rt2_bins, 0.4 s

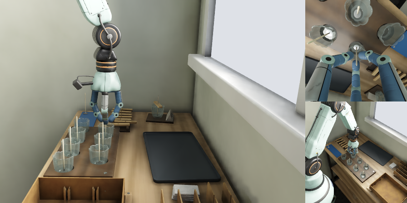R 395 90 79, 0 0 -100, 0 100 0, 13, tips 0 -15 146, 13 7 146, -13 7 146. Base. Camera 475 -847 390, 6 96 -26, 100 -5 4

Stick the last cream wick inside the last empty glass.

0 127 131 149 128 128 128 229 128 128 128 128 128 128 128 128 128 128 128 128
